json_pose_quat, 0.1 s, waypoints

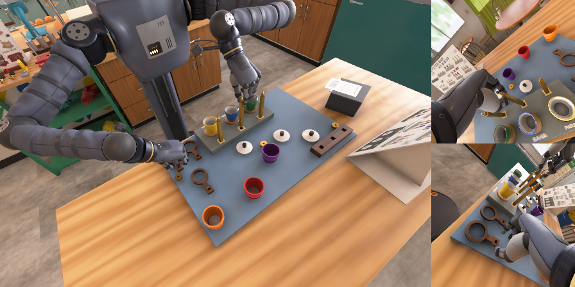R 464 -193 51, 0 2 -100, 5 100 2, 21, tips 15 22 124, 15 72 125, 6 44 74, -10 41 66, -22 38 60. L 489 75 170, 1 0 -100, -100 5 -1, 0, tips 15 -37 124, 17 -57 125, 7 -45 63, -10 -43 56, -22 -41 51. Base. Camera 860 -269 589, -54 32 -78, 61 78 -10
{"right": {"position": [0.464, -0.193, 0.051], "rotation": [0.001, 0.023, 1.000, 0.011], "gripper": 0.021, "thumb": [0.015, 0.022, 0.124], "index": [0.015, 0.072, 0.125], "middle": [0.006, 0.044, 0.074], "ring": [-0.010, 0.041, 0.066], "little": [-0.022, 0.038, 0.060]}, "left": {"position": [0.489, 0.075, 0.170], "rotation": [0.002, -0.687, 0.726, -0.003], "gripper": 0.000, "thumb": [0.015, -0.037, 0.124], "index": [0.017, -0.057, 0.125], "middle": [0.007, -0.045, 0.063], "ring": [-0.010, -0.043, 0.056], "little": [-0.022, -0.041, 0.051]}, "base": [0.000, 0.000, 0.000]}

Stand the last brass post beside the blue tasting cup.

{"right": {"position": [0.463, -0.193, 0.052], "rotation": [0.001, 0.024, 1.000, 0.011], "thumb": [0.015, 0.021, 0.124], "index": [0.014, 0.071, 0.125], "little": [-0.021, 0.038, 0.060]}, "left": {"position": [0.489, 0.075, 0.165], "rotation": [0.003, -0.687, 0.727, 0.001], "thumb": [0.019, -0.063, 0.112], "index": [0.021, -0.030, 0.112], "middle": [0.007, -0.045, 0.062], "little": [-0.021, -0.040, 0.052]}}
